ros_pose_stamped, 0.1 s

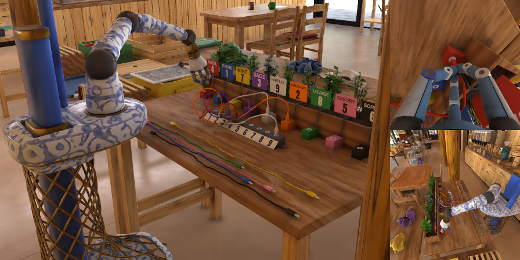R 679 234 898, 32 0 -95, 95 1 32, 0, tips 0 -3 143, 8 5 145, -9 3 146. Base. Camera -532 -1471 1505, 52 77 -38, 82 -57 -4
pose: {position: {x: 0.6786, y: 0.2341, z: 0.8976}, orientation: {x: 0.694, y: 0.702, z: 0.116, w: 0.114}}
gripper: {position: 0.0000}
thumb: {thumb_x: 0.0000, thumb_y: -0.0033, thumb_z: 0.1431}
index: {index_x: 0.0080, index_y: 0.0054, index_z: 0.1454}
middle: {middle_x: -0.0095, middle_y: 0.0029, middle_z: 0.1458}
base: {forward: 0.0000, left: 0.0000, turn_left: 0.000}

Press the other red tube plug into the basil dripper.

pose: {position: {x: 0.6780, y: 0.2345, z: 0.8854}, orientation: {x: 0.694, y: 0.702, z: 0.114, w: 0.111}}
gripper: {position: 0.0425}
thumb: {thumb_x: 0.0000, thumb_y: 0.0225, thumb_z: 0.1223}
index: {index_x: -0.0274, index_y: -0.0162, index_z: 0.1074}
middle: {middle_x: 0.0287, middle_y: -0.0162, middle_z: 0.1067}
base: {forward: -0.0001, left: 0.0000, turn_left: 0.000}
